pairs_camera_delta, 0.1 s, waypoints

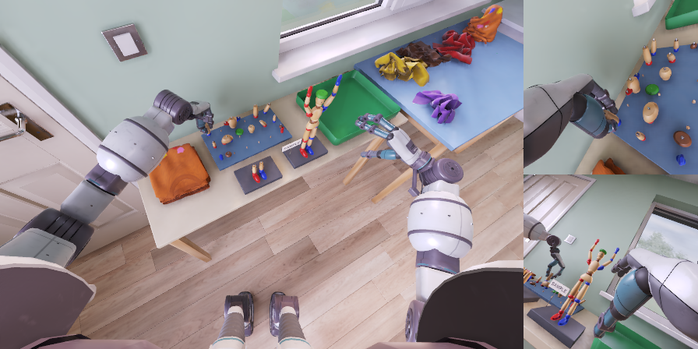R 357 -124 755, -66 -26 71, -38 -70 -60, 119, tips 21 -14 152, 30 130 154, 6 130 154. L -235 -199 911, 0 48 88, -15 87 -47, 11, tips 21 -43 153, 34 -74 155, 8 -75 155. Base. Camera 1506, 0 -47 -88

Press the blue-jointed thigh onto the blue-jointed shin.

R: position x=+0 y=+0 z=+0 rotation rx=-0.1 ry=+0.1 rz=+0.1 thumb thumb_x=+0 thumb_y=+0 thumb_z=+0 index index_x=+0 index_y=+0 index_z=+0 middle middle_x=+0 middle_y=+0 middle_z=+0 | L: position x=+72 y=+27 z=-69 rotation rx=-0.1 ry=-0.2 rz=-0.2 grip=-11 thumb thumb_x=+2 thumb_y=-15 thumb_z=-5 index index_x=-2 index_y=+9 index_z=-3 middle middle_x=+0 middle_y=+9 middle_z=-3 | base forward=+0 left=+0 turn_left=+0.0
